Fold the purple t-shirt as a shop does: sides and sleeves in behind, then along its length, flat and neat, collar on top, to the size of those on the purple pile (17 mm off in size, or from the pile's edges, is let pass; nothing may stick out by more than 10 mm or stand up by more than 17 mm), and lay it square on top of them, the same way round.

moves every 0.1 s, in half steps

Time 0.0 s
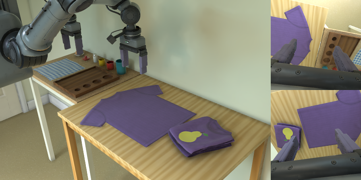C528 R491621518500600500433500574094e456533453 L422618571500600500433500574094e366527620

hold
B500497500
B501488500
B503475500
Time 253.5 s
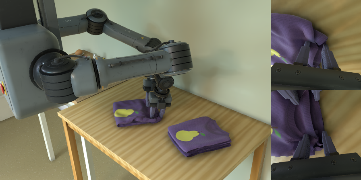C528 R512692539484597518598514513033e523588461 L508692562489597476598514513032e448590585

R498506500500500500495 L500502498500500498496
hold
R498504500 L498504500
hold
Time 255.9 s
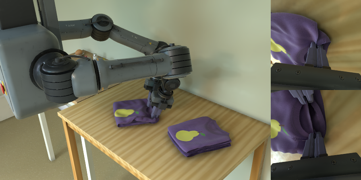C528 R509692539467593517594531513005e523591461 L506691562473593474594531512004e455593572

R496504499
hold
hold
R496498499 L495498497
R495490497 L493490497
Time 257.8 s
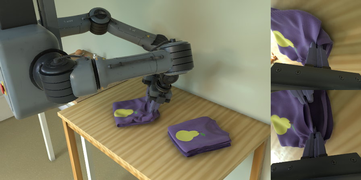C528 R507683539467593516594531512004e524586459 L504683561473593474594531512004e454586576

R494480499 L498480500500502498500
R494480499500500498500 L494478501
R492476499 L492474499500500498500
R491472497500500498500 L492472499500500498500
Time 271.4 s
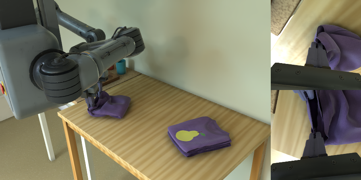C528 R435685558503598519597502475004e488588505 L441685582495597478597500475004e385582622

R488516502 L489516504
R490512502 L490514502
R492510501 L492510501
R494506501 L494506503
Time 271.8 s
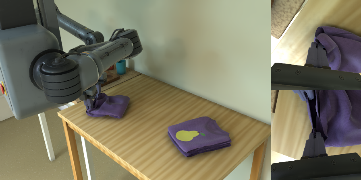C528 R433688559504598519597501475004e486590507 L439688582495597478597500475004e384584622

hold
hold
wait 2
R500502500500500500510 L500498498500500502510
R500502498500500500520 L500498498500500502520
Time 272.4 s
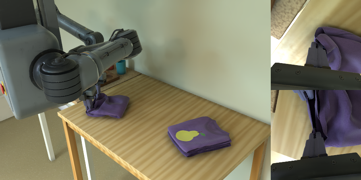C528 R433688559504598520597501475004e485591507 L439688582494597478597500475004e384584622

R496500499 L496500501
R490500502500500500525e500508500 L490500502500500500528
R489500504e498518500 L489500504
R489500504e500528498 L489500504
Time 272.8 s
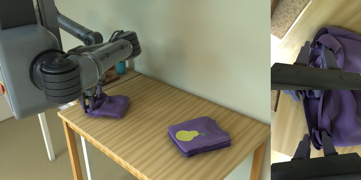C528 R431688559503598520597502475031e485593507 L437688583494597478597500475032e382584622

R490500502e498530498 L490500502
R492500501e500520498 L492500501
Re496514501
hold
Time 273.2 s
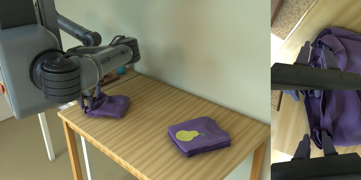C528 R429688559504598520597501475031e484598507 L436688583494597478597500475032e380584622

hold
hold
R498500500500500502500 L500500502
R498502498 L501502506502500500500
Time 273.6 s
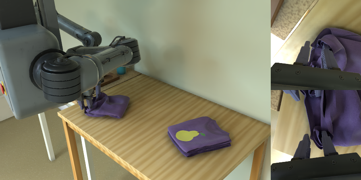C528 R429688559503598520597502475031e484598507 L436688584494597479597500475032e380584622

R499502494498500500500 L504504510504500497500
R499504492496500501500 L504504510506500497500
R499504492 L502504512506500499500
R499504492496500501500 L504504511506500499500
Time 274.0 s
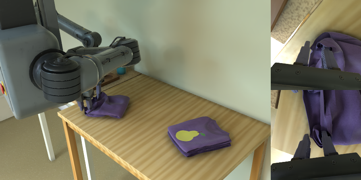C528 R429689558503598518597502475031e485598507 L436689586495598482597500475032e380584622

R499502492 L504502510504500499500
R499502494498500500490 L501502506504500499490
L503502504
R504500497498500500490 L506500499500500500490
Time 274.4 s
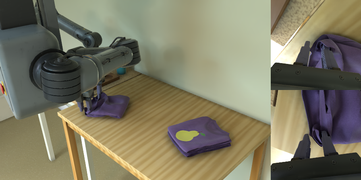C528 R429689556502599516597502475031e485599507 L437689587496599485597500475032e381584622

R508500499 L506500499
R508500499500500500490 L506500499500500500490
R506500499500500500490 L508500499500500500490
R506500499500500500490 L508500499500500500490
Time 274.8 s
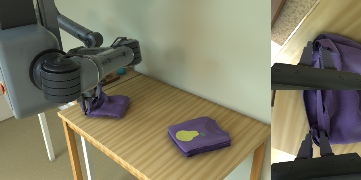C528 R430689556502599516597502475020e486598506 L439689587496599484597500475022e382584622

R508500499500500500490 L508500499500500500490
R508500497500500500493 L506500497500500500492
R506500497500500500494 L506500497500500500494
R504500499
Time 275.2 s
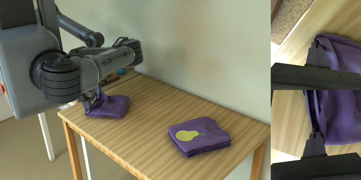C528 R432689556502599516597502475004e487598505 L440689586496599484597500475003e384584622

L502500500
hold
hold
R504494497 L502494500
R508488497 L506486499
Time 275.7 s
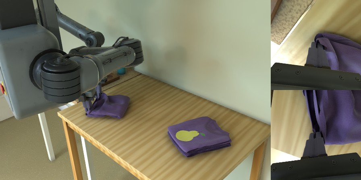C528 R432688556502599516597502475004e487598505 L440688586496599484597500475003e384584622

R510480496 L508480499502500498500
R510474496 L508476499
R508472497e508464499 L508472501
R508470499e504452501 L510470498e508482497
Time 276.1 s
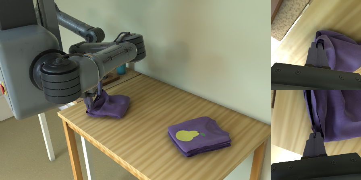C528 R434683555502599516597502475003e490593504 L442683586497599485597499475003e384582622

R508470497e504464499 L510470498
R508474497e508478497 L508472499
R506480497 L506478499
R506482499 L506482499
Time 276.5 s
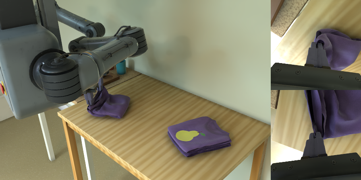C528 R436677554502599516597502475003e491587503 L444677586497599485597499475003e384578622

R504490499
hold
L500500500
hold
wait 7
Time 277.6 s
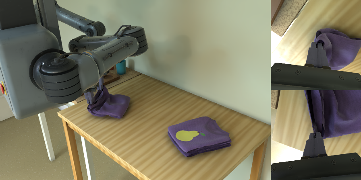C528 R436676554502599516597502475003e491587503 L444676586497599485597499475003e384578622

R498506500 L498506500
R494514501 L494514503498500502500
R492520501 L492522503
R492524501 L492526501
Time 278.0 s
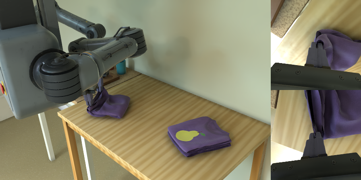C528 R435680555502599516597502475003e490588504 L443680586496599484597500475003e385579622

R492526501 L492526501
R492526501 L492524501
R494522503 L492522501
R496516503500502500511 L494518501502500500512
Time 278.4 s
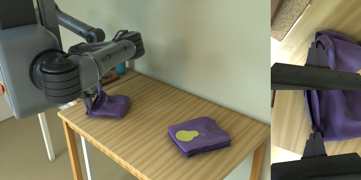C528 R433685555502599516597502475003e488592505 L441685586495599484597500475003e384582622

R496510501
L500502500
hold
hold
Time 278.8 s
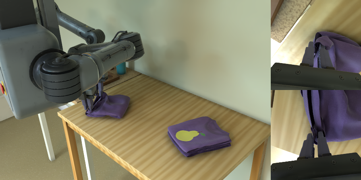C528 R433686555502599516597502474014e488592505 L441686586496599485597500475015e385582622

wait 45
R500500500500500500513 L498500500500500500513
R496500501 L494500501
R490500502 L490500504
R487500504 L489500504
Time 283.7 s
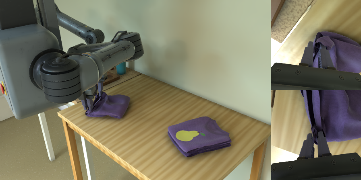C528 R432686555502599516597502474015e487592506 L440686587496599485597500475025e383582622

R489500504 L489500504
R492500501 L492500501
hold
L498500500
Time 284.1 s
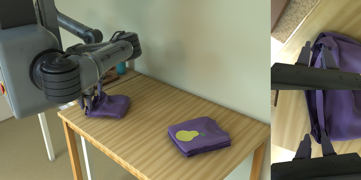C528 R430686556502599516597502474027e485593507 L438686587496599485597500475028e381583622

hold
hold
hold
hold
R500496500 L502494500
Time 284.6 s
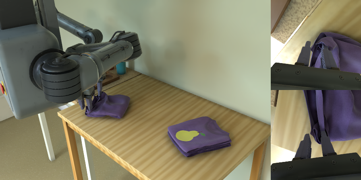C528 R430686556502599516597502474027e486593507 L438686587496599485597501475028e381583622

R500492500500498500504 L502488500500500500504
R502490500 L502484500
R502490500500500500512 L502484502502500498514
R502492500 L504486501
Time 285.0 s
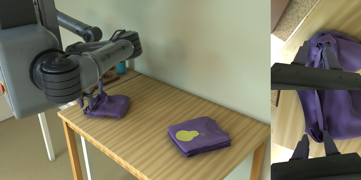C528 R430684556502599516597502475040e486591506 L439682587497599486597500475042e380581622

R502494498498498500506 L504490501502500500510
R505498495 L510496500
R510500496498500500500 L514500500
R510500496 L514500500502500500500
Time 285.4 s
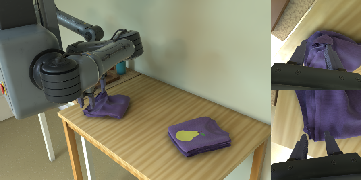C528 R432683555502599514597502475043e487591506 L441681587497599487597500475048e382581622

R508500497498500500500 L512500500
R504504497 L508504501
R502506500 L504508499e510498498
R500510500 L500512500e508498499
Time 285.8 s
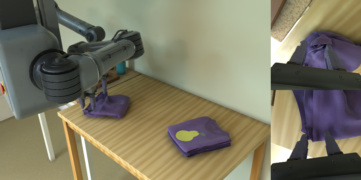C528 R433684554502599514597501475043e488591505 L443683587497599487597500475048e384580622

R500514500 L500514500
R500518500 L500518500
R502518498 L500518500
R502516500 L502518500
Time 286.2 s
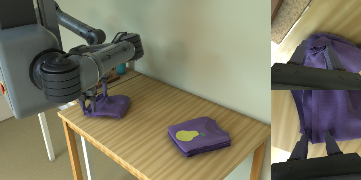C528 R433688554502599514597501475043e487593505 L443686587497599487597500475048e386582622

R500514500 L500516500
R498508500 L500510500
hold
hold
hold
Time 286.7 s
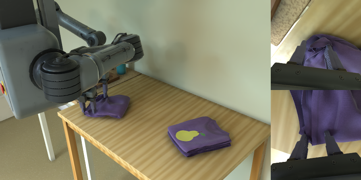C528 R433689554502599514597501475043e487594506 L443688587497599487597500475048e386583622

hold
R498502498500500500490 L496498501502500500489
R496502499500502502490 L494498503502500500483
R494502501500502502490 L492500501502500500500
R496500501 L492500501502500500477
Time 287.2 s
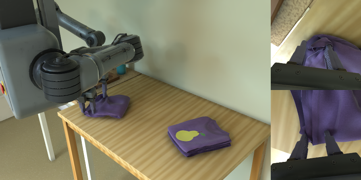C528 R432690554501599514597502475042e487595506 L442688588497599489597500475048e385583622

R494500501 L494500501e490508502
R494500501500500500490 L494500503500500500480
R494500501500500500490 L492500501
R494500503500500500490 L494500501500500500494
